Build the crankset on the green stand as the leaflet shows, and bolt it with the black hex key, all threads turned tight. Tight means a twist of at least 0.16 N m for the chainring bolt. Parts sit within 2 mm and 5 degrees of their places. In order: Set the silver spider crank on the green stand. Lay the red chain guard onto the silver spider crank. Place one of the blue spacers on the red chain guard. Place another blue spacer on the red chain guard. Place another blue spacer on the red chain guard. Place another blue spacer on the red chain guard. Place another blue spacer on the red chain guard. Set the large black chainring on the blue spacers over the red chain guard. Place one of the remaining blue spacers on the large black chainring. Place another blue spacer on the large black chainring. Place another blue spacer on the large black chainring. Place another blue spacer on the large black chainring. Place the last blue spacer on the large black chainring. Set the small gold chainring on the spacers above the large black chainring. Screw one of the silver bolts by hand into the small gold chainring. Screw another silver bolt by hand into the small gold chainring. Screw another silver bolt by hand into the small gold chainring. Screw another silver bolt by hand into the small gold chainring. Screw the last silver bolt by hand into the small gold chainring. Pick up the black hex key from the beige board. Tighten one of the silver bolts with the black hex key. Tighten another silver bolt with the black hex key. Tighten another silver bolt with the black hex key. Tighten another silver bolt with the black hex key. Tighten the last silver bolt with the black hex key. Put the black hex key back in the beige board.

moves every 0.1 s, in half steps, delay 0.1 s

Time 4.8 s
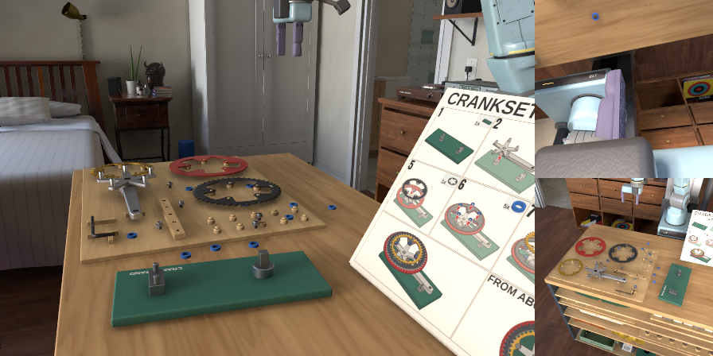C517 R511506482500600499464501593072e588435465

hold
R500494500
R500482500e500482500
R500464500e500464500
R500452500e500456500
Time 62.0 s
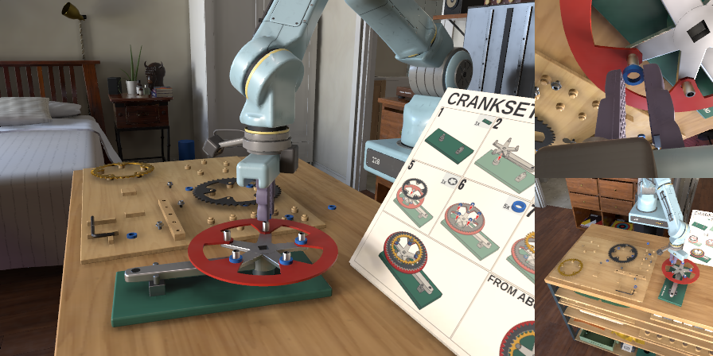C517 R497562406502600500474500403015e528464464

R498518501
R500520500
R500514500
hold
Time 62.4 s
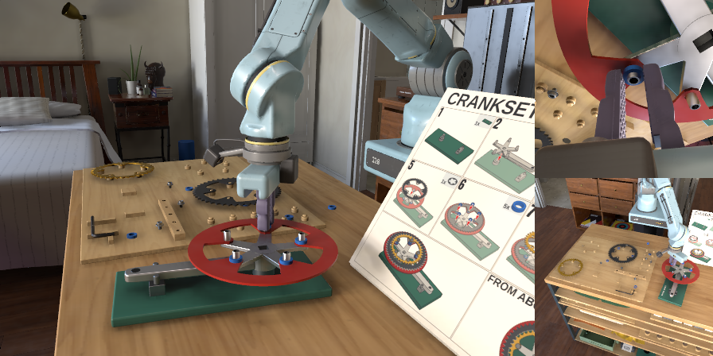C517 R497566406502600500474500403015e527466463

hold
R500500500500500500510
R500500500500500500507
hold
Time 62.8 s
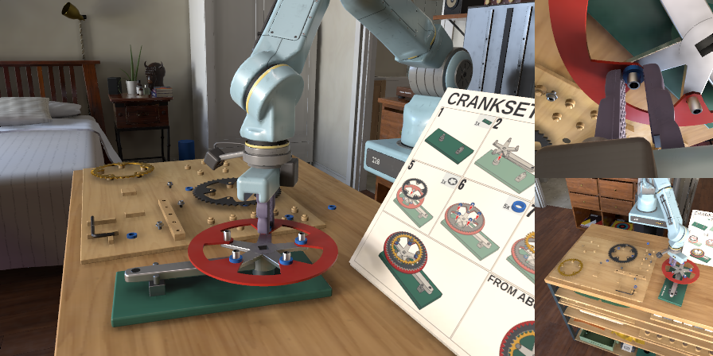C517 R497566406502600500474500403021e527466463

hold
hold
R500496500
R499490503
R499480503
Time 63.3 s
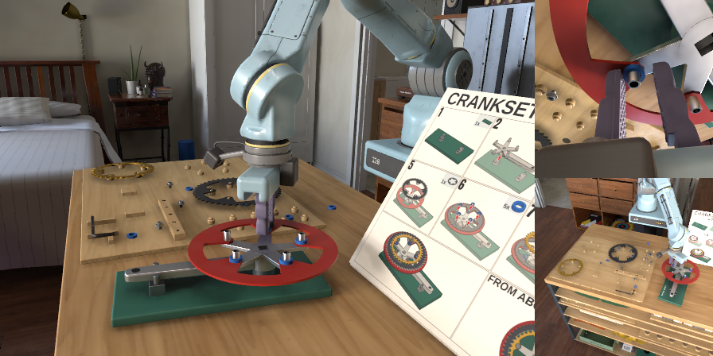C517 R497565407502600500474500403022e528465464

R502474503500504500500e511480503
R505476511500522500500e517472504
R507484524500546500500
R509496537500568500500
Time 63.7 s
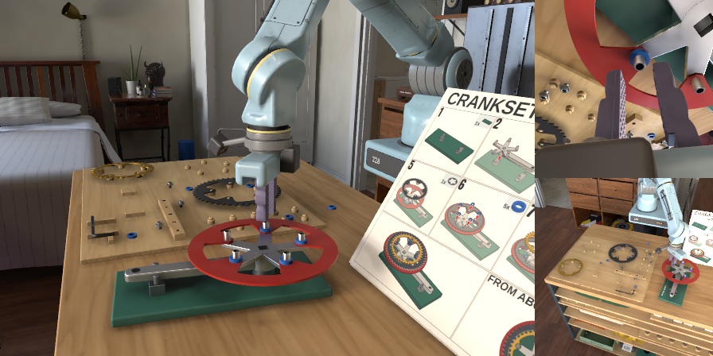C517 R497560409501600500458500409022e530460465

R513508544500584500500
R515514547500590500500
R514514550500592500500
R513516551500596500500
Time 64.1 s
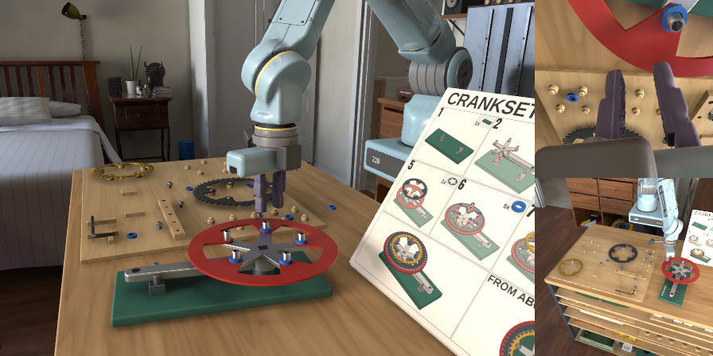C517 R500563420501600499411500454022e535454466

R513516548500594500500
R514518550502594499500
R514516550502594499500
R514516550500594500500
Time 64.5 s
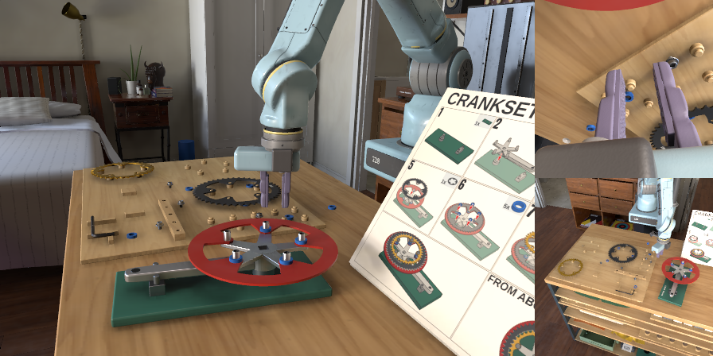C517 R503566430500600499403500523022e540450464

R513516548501590502500e526492484
R513516544500580500500e523496484
R512516539500574500500e516500488
R509516534502562499500
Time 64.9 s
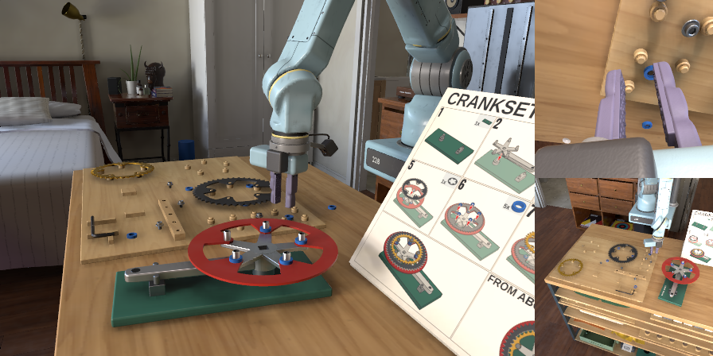C517 R506570440499600499435500576022e544449462

R508516528502552499500
R506522522500542500500
R505522516500528500500
R502516511500516500500
